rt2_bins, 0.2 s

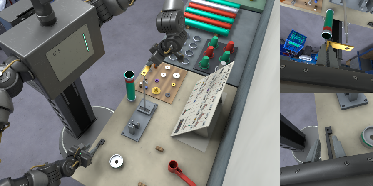R 302 -185 54, -12 76 -64, 99 15 0, 31. L 369 218 357, -52 -7 -85, 15 -99 0, 4. Base. Camera 763 -368 1109, -36 46 -82, 81 59 -2

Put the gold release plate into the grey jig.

0 128 128 128 128 128 128 183 128 127 121 127 129 129 255 128 128 128
